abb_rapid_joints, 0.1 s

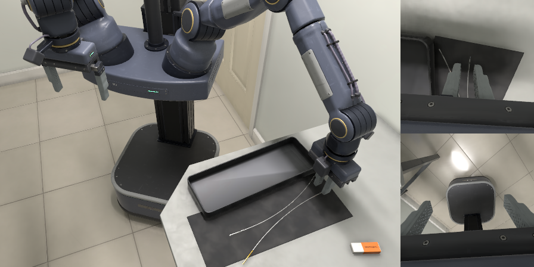R joints -29 34 10 83 -22 77 45, 445 5 241, 0 0 -100, 0 -100 0, 110. L joints 41 40 -9 69 -9 56 -92, 416 602 35, 0 0 -100, 75 66 0, 19. Torso joints 492. Camera 957 432 731, -66 -18 -73, -26 97 0
T_ROB_R: MoveAbsJ [-28.7,34.5,9.6,82.6,-21.9,76.9,44.8], vmax, fine, tool0;
T_ROB_R: g_MoveTo 110.0;
T_ROB_L: MoveAbsJ [41.3,40.5,-8.8,69.4,-9.0,55.8,-91.5], vmax, fine, tool0;
T_ROB_L: g_MoveTo 18.8;
Set_torso [491.6];

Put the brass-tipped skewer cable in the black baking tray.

T_ROB_L: MoveAbsJ [41.2,41.0,-9.1,69.5,-9.4,55.1,-91.3], vmax, fine, tool0;
T_ROB_L: g_MoveTo 15.8;
